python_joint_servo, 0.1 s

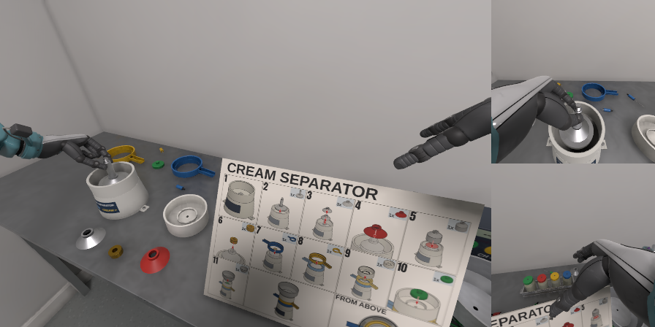R joints 103 52 -45 137 69 -115 125, 467 -211 341, 44 44 -78, 71 -71 1, 96, tips 15 -12 123, 21 106 124, 4 106 125. L joints 61 60 -19 64 94 -72 7, 611 460 161, 8 -63 -77, -99 -11 -1, 3, tips 15 -35 124, 15 -62 125, 6 -45 63. Torso joints 212. Base. Head 6 35. Camera 196 10 483, 81 9 -57, 11 -99 0
right.servo_j([1.804, 0.913, -0.779, 2.390, 1.211, -2.014, 2.173])
right.gripper.move(0.096)
right.move_thumb(0.015, -0.012, 0.123)
right.move_index(0.021, 0.106, 0.124)
right.move_middle(0.004, 0.106, 0.125)
left.servo_j([1.064, 1.042, -0.335, 1.124, 1.641, -1.249, 0.116])
left.gripper.move(0.003)
left.move_thumb(0.015, -0.035, 0.124)
left.move_index(0.015, -0.062, 0.125)
left.move_middle(0.006, -0.045, 0.063)
torso.move(0.212)
base.move(0.000, 0.000, 0.000)
head.move(0.110, 0.611)

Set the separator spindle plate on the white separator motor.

right.servo_j([1.803, 0.914, -0.778, 2.391, 1.212, -2.014, 2.174])
left.servo_j([1.043, 1.053, -0.330, 1.153, 1.634, -1.226, 0.150])
left.gripper.move(0.000)
left.move_thumb(0.016, -0.050, 0.119)
left.move_index(0.017, -0.048, 0.121)
head.move(0.112, 0.611)
